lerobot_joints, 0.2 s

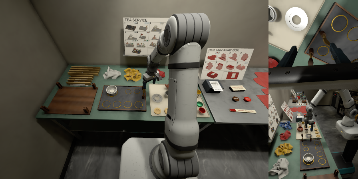R joints -5 33 110 1 38 -30, 561 48 175, 0 1 -100, -57 82 1, 80. Torso joints 581. Base. Camera 0 152 806, 63 1 -78, 2 -100 0
{"j1.pos": -5.3, "j2.pos": 32.5, "j3.pos": 109.7, "j4.pos": 0.6, "j5.pos": 37.8, "j6.pos": -30.0, "grip.pos": 73, "t1.pos": 580.7, "forward.pos": 0.0, "left.pos": 0.0, "turn_left.pos": 0.0}

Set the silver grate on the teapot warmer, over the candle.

{"j1.pos": 0.3, "j2.pos": 31.9, "j3.pos": 111.4, "j4.pos": 0.7, "j5.pos": 36.8, "j6.pos": -31.2, "grip.pos": 73, "t1.pos": 580.6, "forward.pos": 0.2, "left.pos": 0.0, "turn_left.pos": 0.0}
